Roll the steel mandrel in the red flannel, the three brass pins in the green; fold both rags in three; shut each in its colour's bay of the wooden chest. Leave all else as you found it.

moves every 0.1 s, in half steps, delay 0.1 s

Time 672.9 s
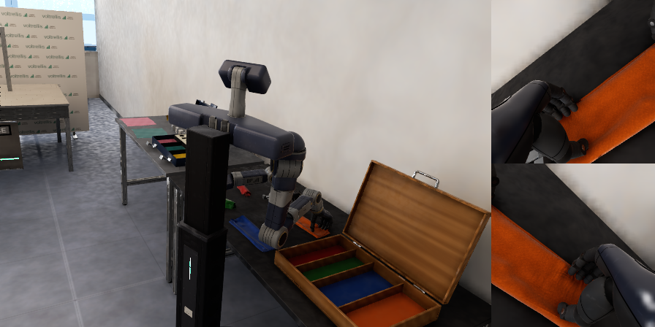C520 R605728669497600504575499566045t515517624i521576625m504577625r487577622l472580609e542693587 L575727710503600496414501448045t515483624i521424625m504423625r488422622l472421609e475687682

R497508497 L499502499
hold
hold
L501502499
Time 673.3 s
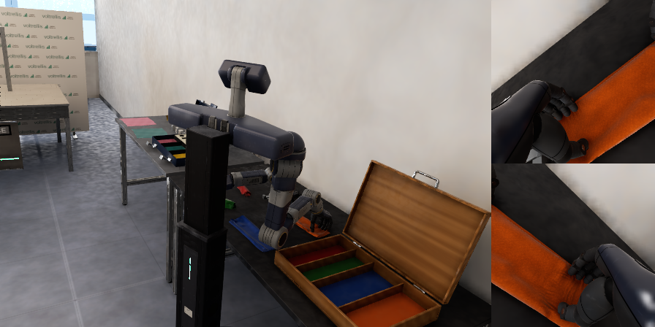C520 R605728669498600504575499566045t515517624i521576625m504577625r487577622l472580609e542693587 L575727709503600496414501448045t515483624i521424625m504423625r488422622l472421609e475687681

hold
R499506499i500501500 L499500499
L499500499
hold
Rt501500501
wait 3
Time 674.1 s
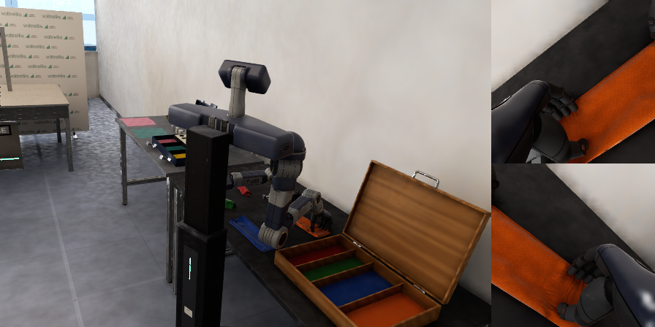C520 R605728670497600504575499566045t515517625i521577625m504577625r487577622l472580609e542693588 L575728709503600496414501448045t515483624i521424625m504423625r488422622l472421609e475687681

L500502500
Rm501501501 L499504499t500501501
Lm500500501
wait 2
Rt502500499 Lm500499500
Rm500501500
hold
Rt500505500i500495500m499495500r500494500l500495500 L499504499t500494499i500504500m500505500r500505500l500505500
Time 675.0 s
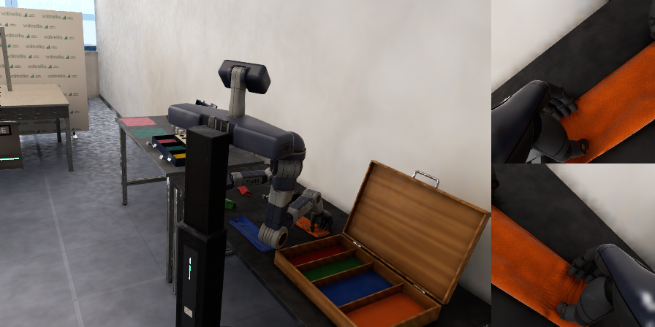C520 R605728669498600504575499566045t516517624i521577625m505577625r487577622l472580609e542693588 L575728709503600496414501448045t515483625i521424625m504423625r488422622l472421609e475687681

Rt500504500
Rr500494499l500495500 Li500504500m500505500r500505500l500505500
Rt500504500i500495500m500495500r500494499l500495500 Lt500496500i500504500m500505500r500505500l501505500
Rm500495500r500494500l500495500 Lt500497500i500504500m500505500r500505500l501505500
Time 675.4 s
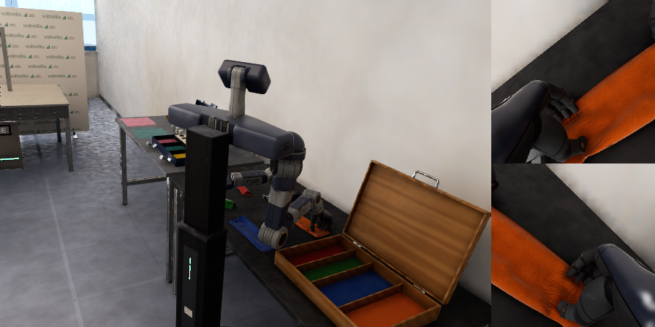C520 R605728670498600504575499566038t515519624i521572625m504572625r487571622l472574609e542693588 L575728709503600496414501448036t515478624i521428625m504428625r488427622l472426609e475687681

Ri500496500l500495500 Lt500497500i500504500m500505500r500505500l500505500
Rt500504500i500495500m500496500r500495500l500495500 Lt500496500i500504500m500505500r500505500l500505500
Rt500504500m500496500r500495500l500495500 Lt500496500i500504500m500505500r500505500l500505500
Rt500505500i500495500m500496500r500494500l500495500 Lt500496500i500504500m500505500r500505500l500505500
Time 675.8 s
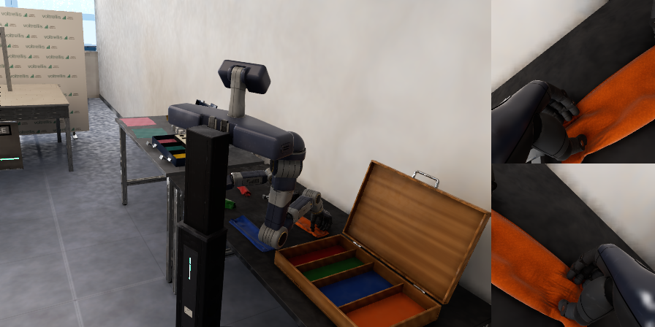C520 R604728670497600504575499566031t515521624i521567625m504567625r487564622l472568609e542693588 L575728709503600496414501448028t515476624i521432625m504434625r488434622l472433609e475687681

Rt500505500i500495500m500496500r500495500l500495500 Lt500496500i500504500m500505500r500505500l500505500
R500506497t500505500i500495500m500496500r500494500l500495500 Lt500495500i500504500m500505500r500505500l500505500
Rt500506500i500495500m500496500r500494500l500495500 Lt500495500i500504500m500505500r500505500l500505500
R500504497t500506500i500494500m500496500r500495500l500495500 Lt500495500i500504500m500505500r500506500l500505500
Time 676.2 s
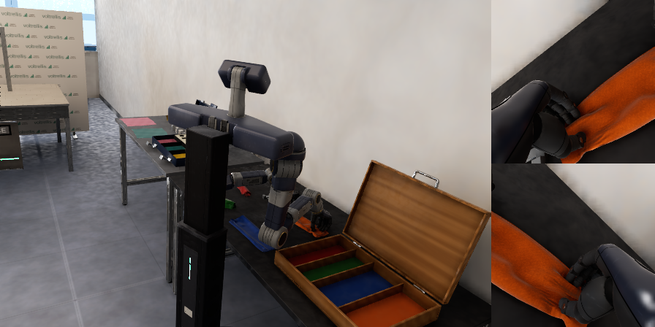C520 R604728670497600504575499566023t516524625i521562626m504562625r487558622l473562609e542693588 L575728709503600496414501448019t515472624i521437625m504440625r488440622l472439609e475687681

Rt499507500i500494500m500496501r500494500l500495500 Lt500495500i500505500m500505500r500506500l500505500
R500506497t499507500i500494500m500496501r500494500l500495500 Lt500494500i500505500m500505500r500506500l500505500
Rt499507500i500493500m500495500r500494500l500495500 Lt500494500i500505500m500505500r500506500l500506500
Rt500507499i500493499m500494499l500495500 Lt500493500i500505500m500505500r500506500l500506500
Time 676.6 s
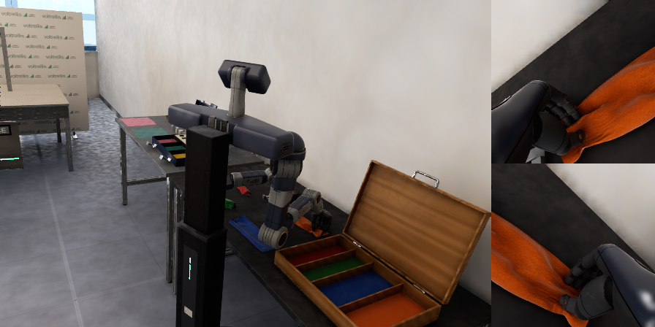C520 R604728670497600504575499566013t515529625i521556626m504558626r487550622l472556609e542693587 L575728709503600496414501448010t515468625i521442625m504444626r488447622l472445609e475687681

Rt500508499i500492498m500494499l500495500 Lt500492499i500506500m500506500r500505500l501505500
Rt500507499i500493498m500495500l500495500 Lt500496499i500506500m500506500
Rt499502499m500495500 Li500507499m500506499
Rm500494500r500499500 Lt500493499m500502499
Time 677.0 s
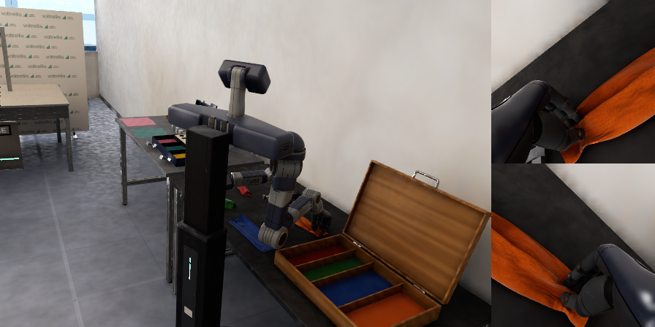C520 R604728669497600504575499566005t516532625i522551626m504553626r487548622l472550609e542693587 L575728709504600496414501448004t516467626i521446627m504449626r487452622l473451609e475687682

Rt500508498i499496499m500498499 L499504499t500485496i499506497m500503498
R500506497t501516496i499493497m501498498 Lt501477493i499509496m500504497
Rt501524493i498490496m501497497 Lt501473490i499512495m501507497
Rt502526491i498489495m501495497
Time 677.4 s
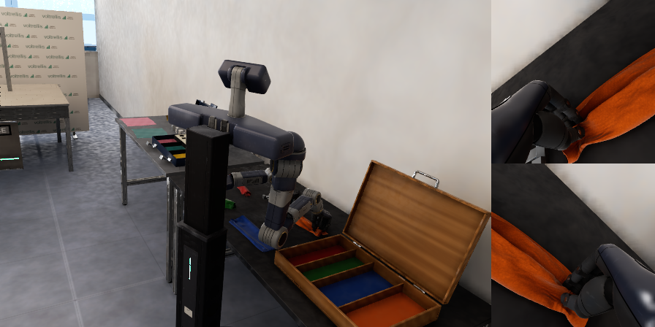C520 R604728670497600504575499566004t516532625i521549625m504551625r487547622l472549609e542693588 L575728709503600496414501448000t516464625i521448626m504450625r488453622l473451609e475687682

Lm501507497
Ri500488495 L499504499
Li497512495
hold
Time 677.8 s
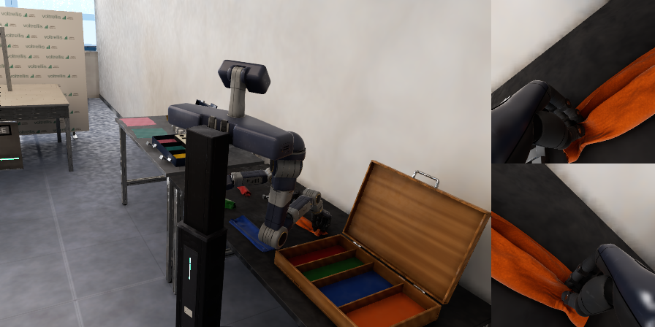C520 R604728670497600504575499566002t515534625i520551626m504551625r487547622l472549609e542693588 L575728709503600496414501448000t517464625i523449626m504450626r488453622l473451609e475687682

hold
R500508497
L499506499
hold
R499506499 L499504499
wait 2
R500508497
